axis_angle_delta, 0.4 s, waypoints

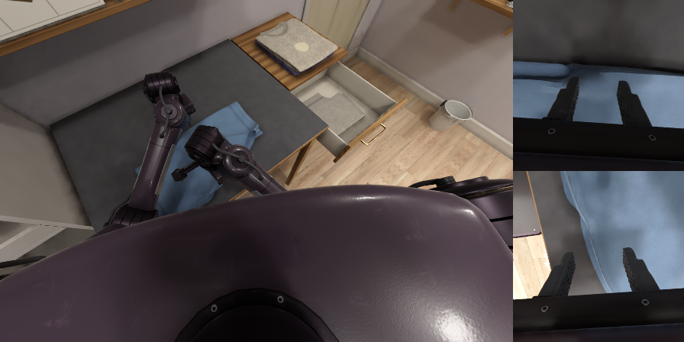R 351 67 232, 9 5 -99, 87 48 11, 56. L 564 169 235, 19 11 -98, 49 -87 0, 44. Base. Camera 111 -11 775, 38 -8 -92, -20 -98 0

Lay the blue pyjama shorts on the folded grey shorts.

right position: 0.1 0.1 -4.6; rotation: 0.80 -0.60 0.01 0.1; gripper: 5.0
left position: 0.4 0.0 -4.7; rotation: -0.49 0.87 0.00 7.1
base: 0.0 0.0 0.0
